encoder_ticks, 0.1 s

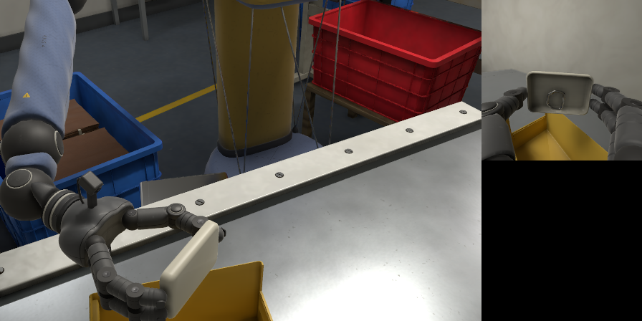R joints 56 64 -69 51 5 50 167, 994 -743 237, 82 57 -7, 57 -82 1, 113, tips 0 -73 177, 15 62 178, -15 62 178. Torso joints 606. Camera 1416 -877 711, -72 38 -58, 46 89 0
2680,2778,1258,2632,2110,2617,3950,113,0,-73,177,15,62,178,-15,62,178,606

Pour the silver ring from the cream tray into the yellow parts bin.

2582,2736,1380,2607,2215,2633,3984,98,0,-70,177,15,60,178,-15,61,178,606
